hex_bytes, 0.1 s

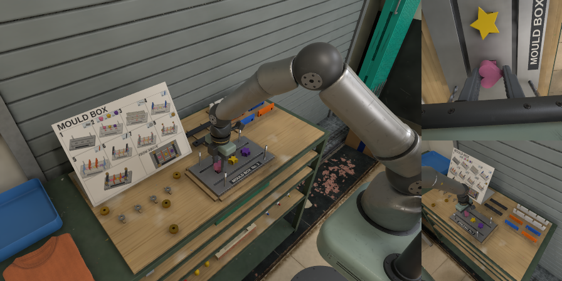R 32 743 744, 0 100 0, 65 0 -76, 33. Camera 807, 0 64 77, 100 0 0

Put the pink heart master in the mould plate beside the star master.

8017FE839800800800FFF
